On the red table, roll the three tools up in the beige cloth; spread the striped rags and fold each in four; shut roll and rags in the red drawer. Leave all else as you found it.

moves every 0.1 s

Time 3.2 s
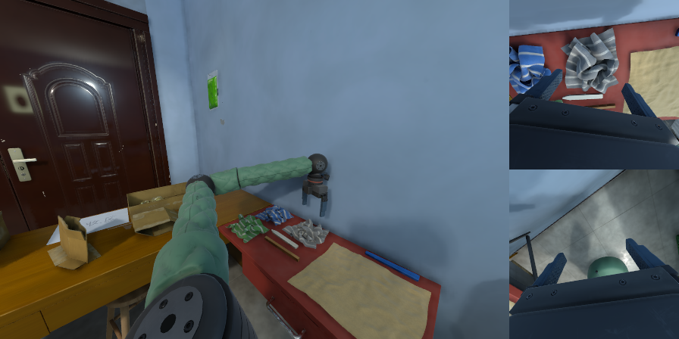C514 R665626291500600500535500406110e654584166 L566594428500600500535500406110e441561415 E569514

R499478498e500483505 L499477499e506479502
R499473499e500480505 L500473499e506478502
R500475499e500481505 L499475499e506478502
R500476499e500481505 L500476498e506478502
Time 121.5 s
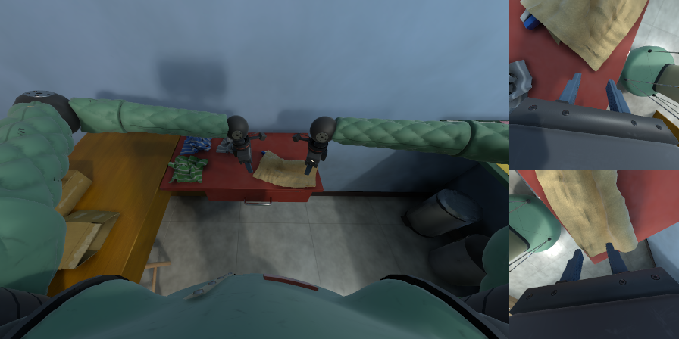C551 R557648366500600500534500594043e667566311 L494651374520598498500498400047e364565350 E500552

R508508492500488500500 L509505498502516507500
R509508491500488500500 L509505499503516507500e526494516
R509508491500488500500 L509505499503516507495e528494516
R509508491500488500500 L509505498503516507500e528495515
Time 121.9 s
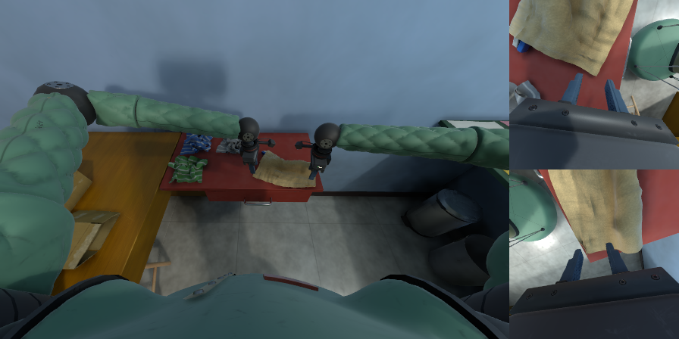C551 R561652363500600500517500599043e670567307 L498653373509600498477500403042e374562356 E500552

R508507492500489500497 L508506498502515507500
R506506494500491500497 L507504499502513506500
R504505495500493500500 L504503499502509504500
R502501497500496499497 L502500499501505502500
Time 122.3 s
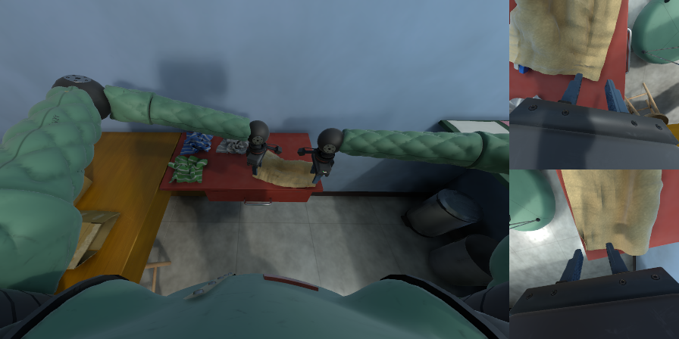C551 R564656360500600500504500600043e671567304 L501656373500600500460500409042e382560360 E500552

R500499498500499499497
R499499499500500500500
R499499499
hold
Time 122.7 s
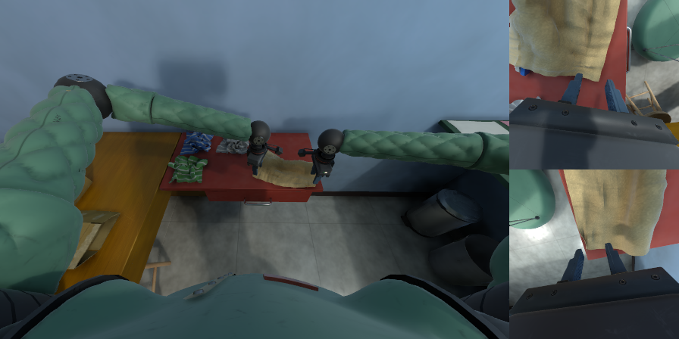C551 R564656360500600500503500600040e672567304 L502656373500600500458500409042e383560361 E500552

hold
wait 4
R498498499 L498499499
hold
R498498499 L498499499
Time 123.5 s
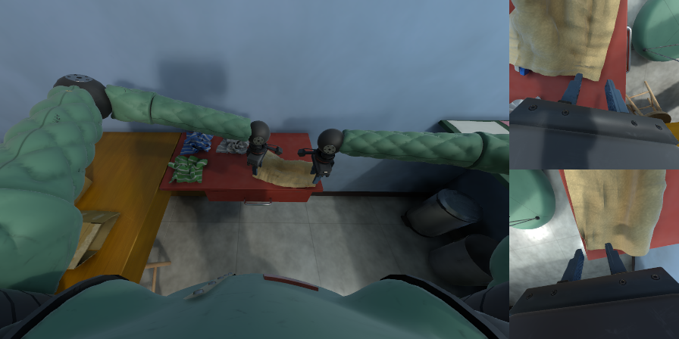C551 R564656360500600500503500600040e671567304 L501656373500600500458500409042e382560361 E500552

hold
hold
R498501496500500500497 L500501499
R497503494500500500490 L500505499501499500500
R496506491 L501509498
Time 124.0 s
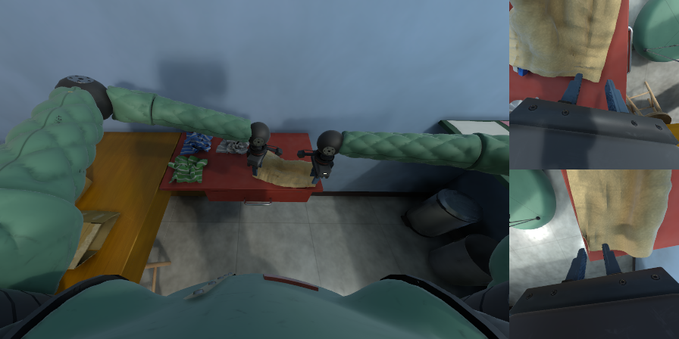C551 R563657359500600500503500600030e671568304 L501658373500600501459501409042e383561361 E500552

R496509489501500500494 L501512498501499499500
R496511491 L501514499501499499500
R497513494 L500515499502498499500
R498514497e494505507 L500514499
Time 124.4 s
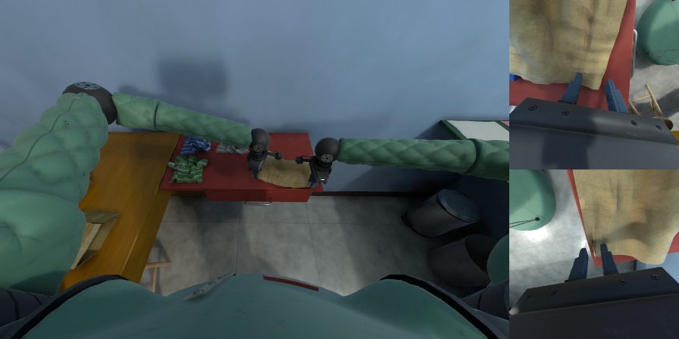C551 R562662356500600500503500600024e671570304 L502664373501600503461503408042e383565361 E500552

R499514498 L499512499
R500511499 L499509499
R500508499 L499506499
R499503499
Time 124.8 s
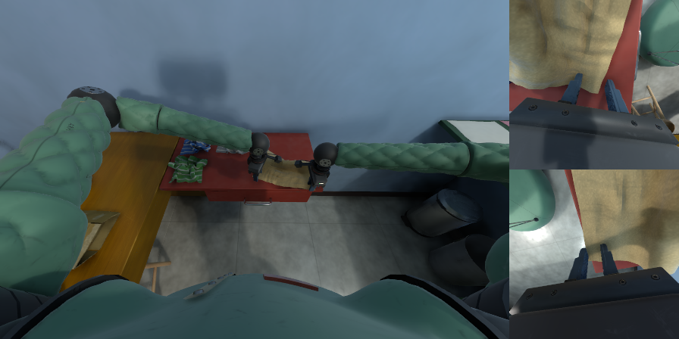C551 R562667356500600500503500600024e670572305 L502668373501600503461503408042e384568360 E500552

hold
L499499499
hold
hold
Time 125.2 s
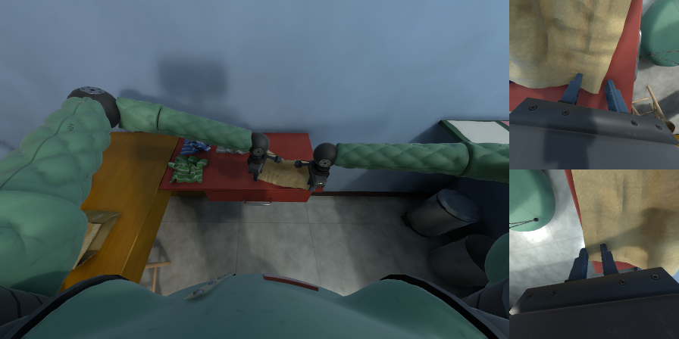C551 R562667356500600500503500600024e670572305 L502668373501600503461503408042e384568360 E500552

L500500500499500500500
L501502500
hold
L499502499500500500492
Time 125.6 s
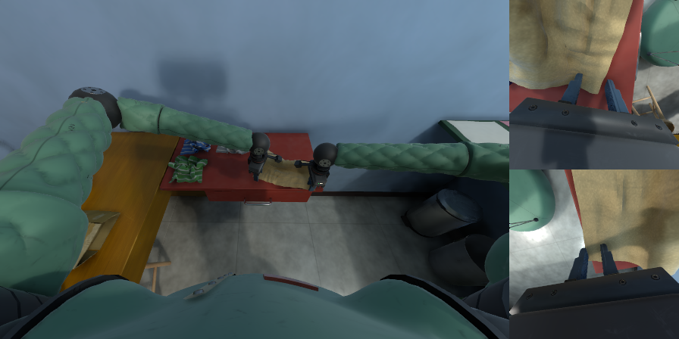C551 R562667356500600500503500600024e670572305 L503668373501600502461502408042e385568361 E500552

L500502501
L500502502499500500487
L500501502
L500501502498500501494
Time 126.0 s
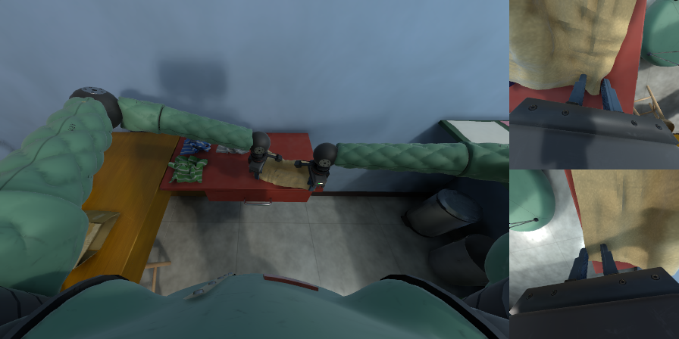C551 R562667356500600500503500600024e670572305 L503668374501600502461502408022e385568361 E500552

L500501503497500502500
L500501503495500502493
L501501503493500503500
L501501502491500503500
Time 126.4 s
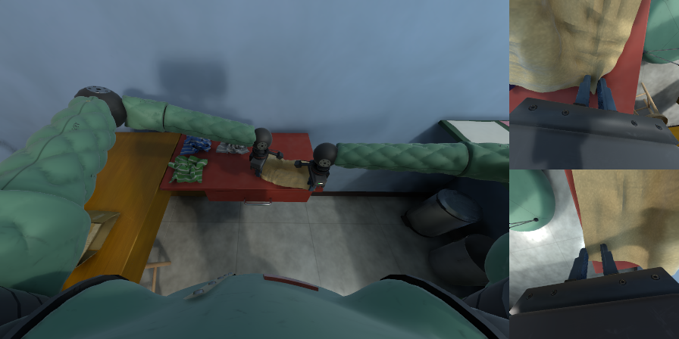C551 R562667356500600500503500600024e670572305 L504668376497600494461493408015e388568362 E500552

L500501501491500504500
L499502500491500504500
L500503501494500502500
L500503503497500501493
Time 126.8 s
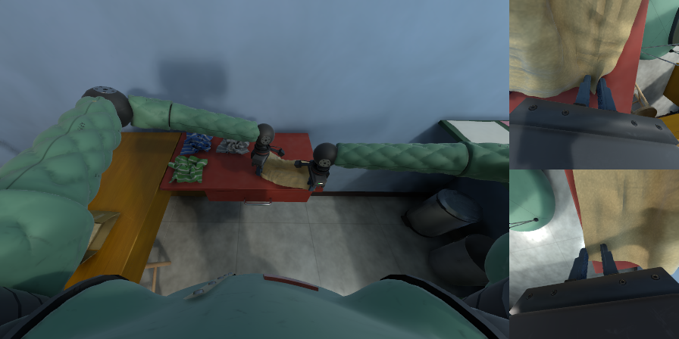C551 R562667356500600500503500600024e670572305 L504667377493599484461483409014e391569363 E500552

L500503503499500500493
L500502501500500500494
L499501499500500500495
hold
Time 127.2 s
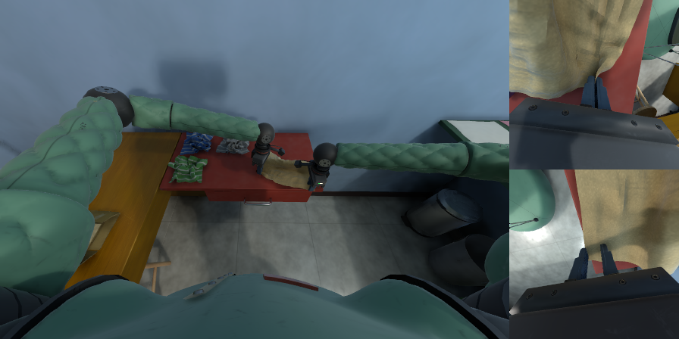C551 R562667356500600500503500600024e670572305 L504667378493598484461482410002e392569363 E500552

hold
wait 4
R500499499500500499490
R500499499500500499490
R499499499500500500492
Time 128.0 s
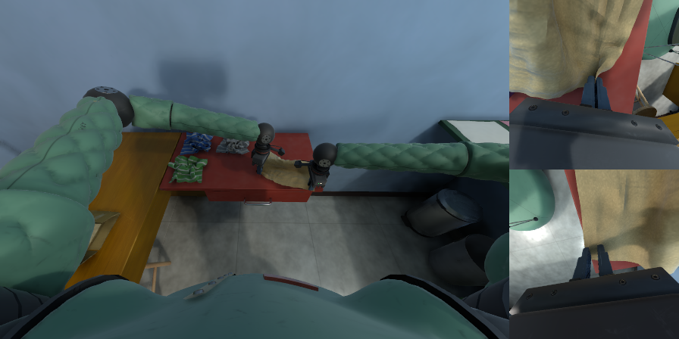C551 R562667356501600500503500600014e670572305 L504667378493598484461482410002e392569363 E500552

R499498499500500500493
R499498499500500500493
R499498500500500500495
hold
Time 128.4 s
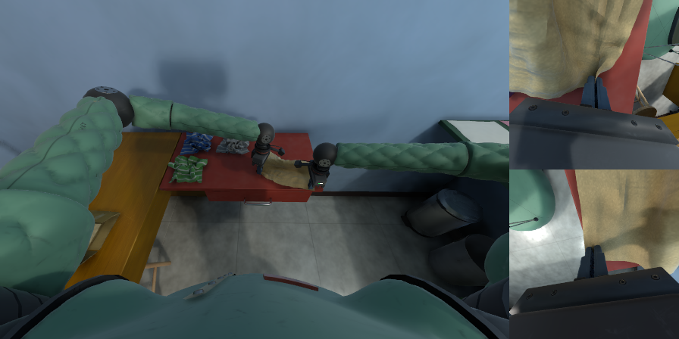C551 R562667356500600500503500600004e670572305 L504667378493598484461482410002e392569363 E500552

R499499499
hold
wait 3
R500497499
R500496500
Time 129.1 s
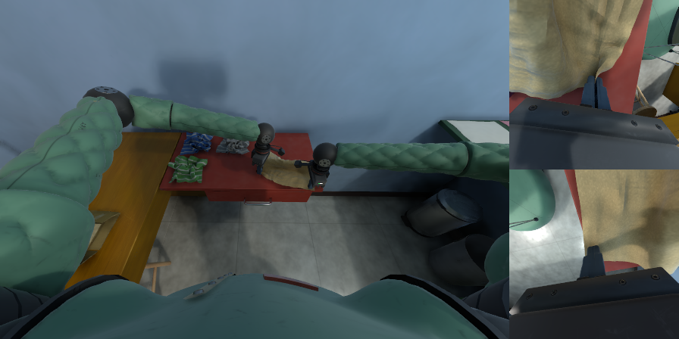C551 R562667356500600500503500600000e670572305 L504667378493598484461482410002e392569363 E500552

R500494500
R500494500500500500540
R500494499501500500540
R500496499502500500540
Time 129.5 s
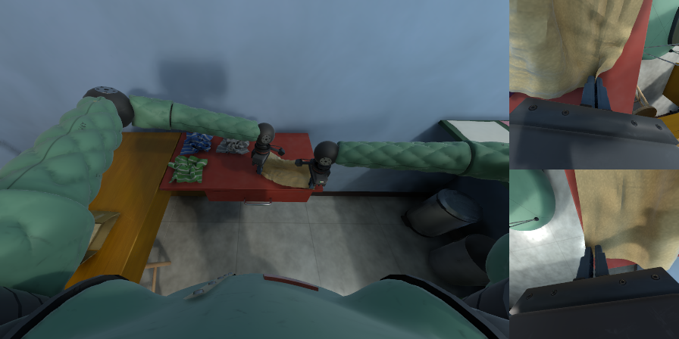C551 R562665356500600501503499600017e671571304 L504667378493598484461482410002e392569363 E500552

R499499498503500500526
R499502498504500500500
R499504498
R499504499
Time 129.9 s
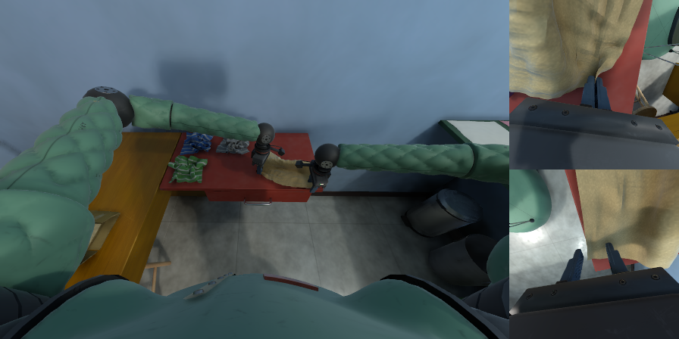C551 R562666356500600505503495600043e671572303 L504667378493598484461482410002e392569363 E500552

R499504499
R499502499
hold
R499499499
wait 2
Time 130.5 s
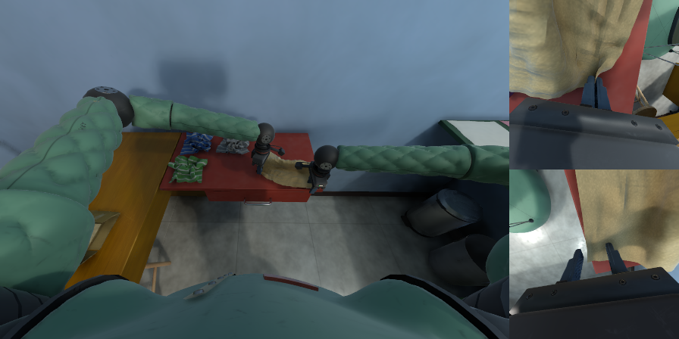C551 R562668356500600505503495600043e671573303 L504667378493598484461482410002e392569363 E500552

hold
R499500500
R499502500
R499502499
R500502499500500499493
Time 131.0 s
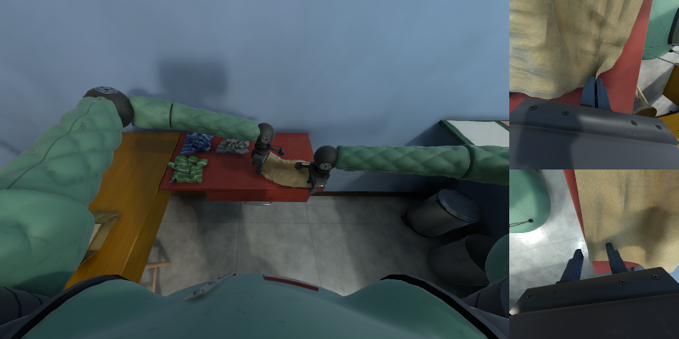C551 R562668356500600505503495600043e671573304 L504667378493598484461482409002e392569363 E500552

R500502501499500499500
R500501502498500500487
R500501502497500500500
R500501503496500500494
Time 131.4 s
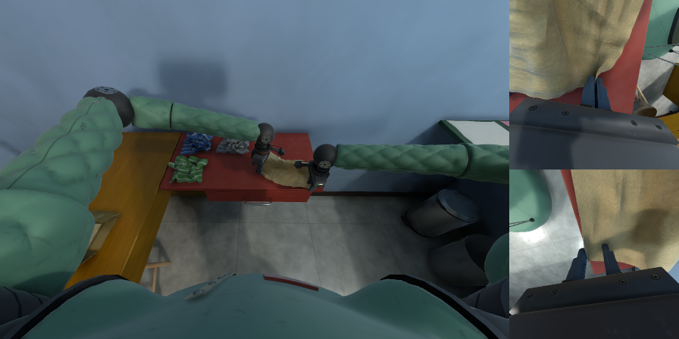C551 R562668357500600503503497600024e670573305 L504667378493598484461482409002e392569363 E500552

R500501504495500500500
R500501503493500500491
R500501503492500500500
R499501503491500500500
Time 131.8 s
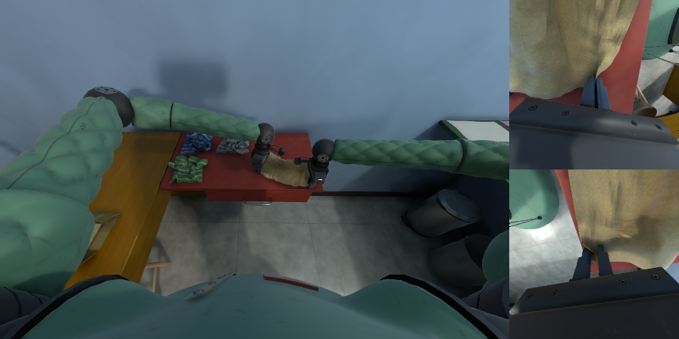C551 R562668359500600493503507600014e669573307 L504667378493598484461482409002e392569363 E500552

R499501502490500500500
R500501501490500500500
R500502502
R500503504497500500493
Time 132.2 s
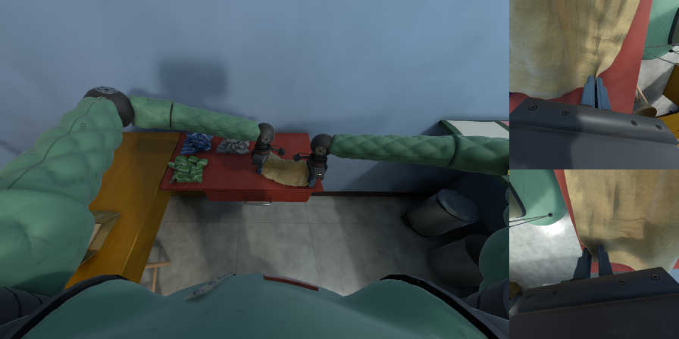C551 R563667360500599483502517598013e667573310 L504667378493598484461482409002e392569363 E500552

R500502503499500500493
R500502501500500500495
hold
R499501499
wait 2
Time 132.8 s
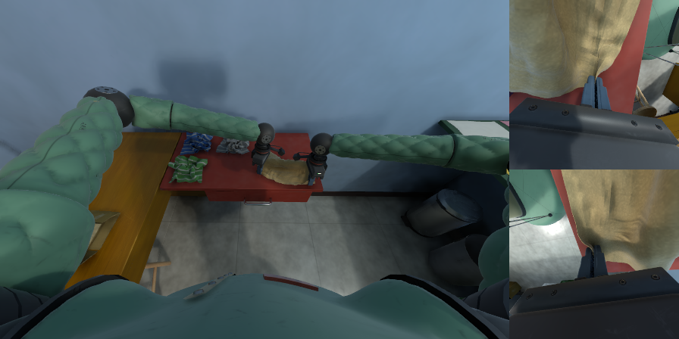C551 R562667361500598483502517598003e666573311 L504667378493598484461482410002e392569363 E500552

hold
hold
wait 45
R500496499 L499496499500500499500
R500490500 L499491500500499498500
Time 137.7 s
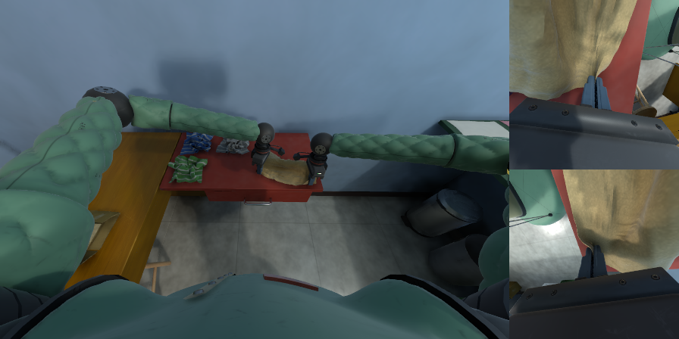C551 R563667360500598482502518598002e666573310 L504667377494598484461483409002e391569363 E500552

R499483501 L500483501500498497500
R499477502 L500478502499498497500
R499476503 L500476504499498497500
R499475504 L500476505500497497500
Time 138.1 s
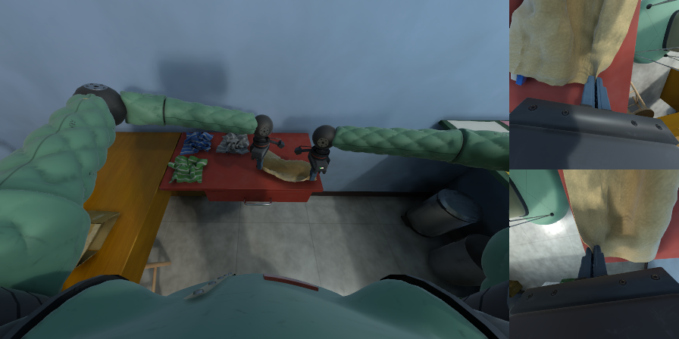C551 R562658362500598483502517598002e667570310 L505658379499598483463483408002e388567362 E500552

R499477507 L500478506500497499500e500492501
R500478509 L500479508500497500500e502490502
R500479510 L500479509500497500500
R500479512 L500480510500497500500
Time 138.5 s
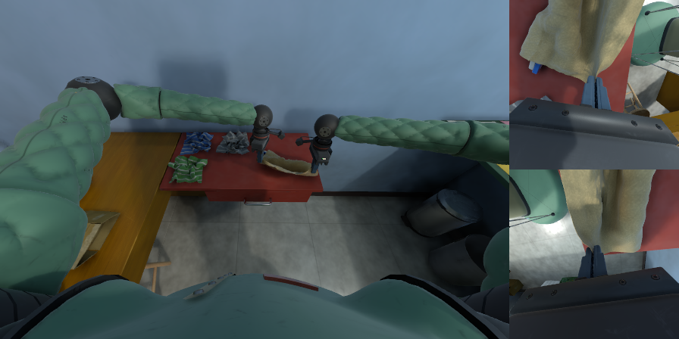C551 R563650366499598483502517598002e667566310 L505650383500598483467484407002e387562362 E500552

R500480513 L500481511500497501500
R500482515e492494511 L500482512500497501500
R500484517e492493512 L500484513500497501500
R499485517 L500486514500497500500
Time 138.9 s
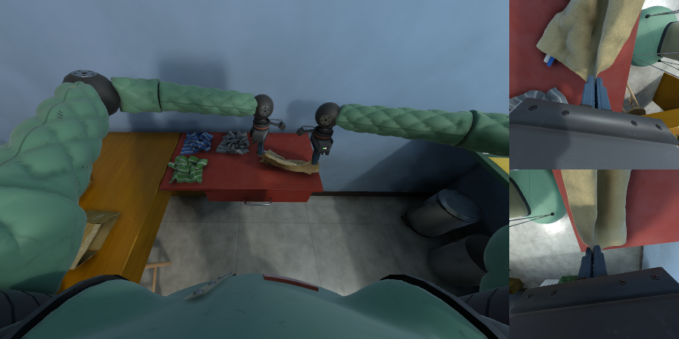C551 R563643373500598482502518598002e666563313 L505643388499598482472483406002e388558363 E500552

R500487519 L500488515500497500500
R500489520 L499489517501497501500e510495504
R501492521 L500491518501496501500e510495504
R501493522 L500492520500496501500
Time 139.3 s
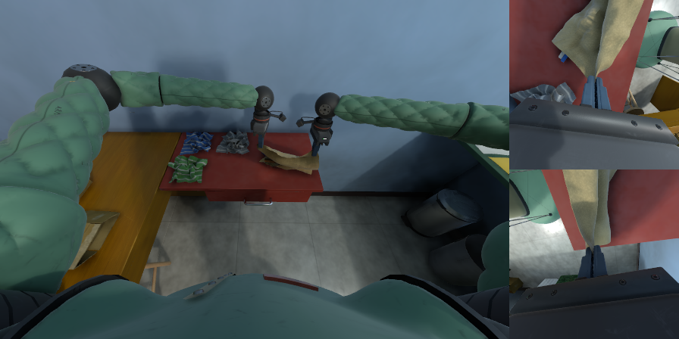C551 R564639381500598482502518598002e664561316 L506639396499599483477483404002e390555363 E500552

R500494523 L499494520500496500500
R500494522 L499494520500497500500
R501495522 L499495520501497500500
R501496522 L500495519501497501500
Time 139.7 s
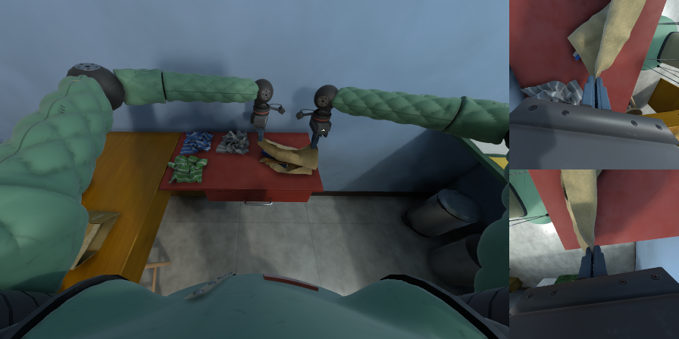C552 R565637391500598482502518598002e661561320 L506637404500599483481483403002e392555364 E500552

R501497522e487498515 L500496520501497501500
R501497521e486500515 L500497519500497500500
R500497517e488501513 L499498515500498500500
R499498512 L499498511500498500500
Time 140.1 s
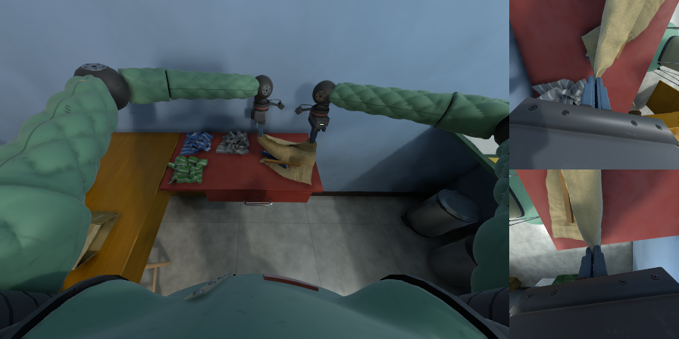C552 R565637399500598482502518598002e657560324 L506637412500598483484483403002e395555365 E500552

R500498506 L499499505
hold
hold
hold
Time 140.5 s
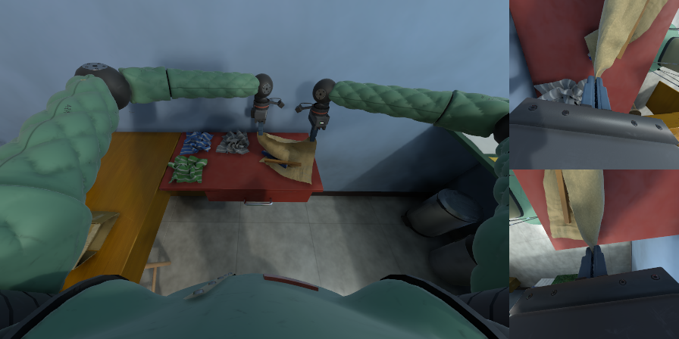C552 R566637400500598483502517598002e657560324 L506637413500598483485483403002e396555365 E500552

hold
hold
R499500504 L499499502501500500500
R499502509501500500500 L500498505501499500500
R500504514502500500500 L500498509502498500500
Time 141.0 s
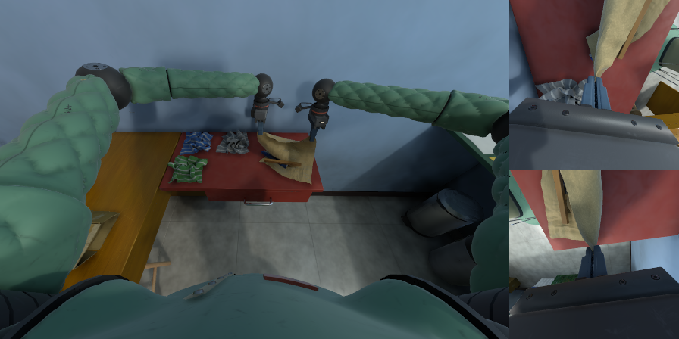C552 R566637402499599483502517598002e656560325 L506637414500599483486484402002e396555365 E500552

R500506517502500500500 L500498511503498501500e513501504
R500508519503500499500 L500499512503498501500e511501503
R501509519503500499500 L500498512503497500500e511503503
R501510519503500500500 L500499512504497500500e509504502
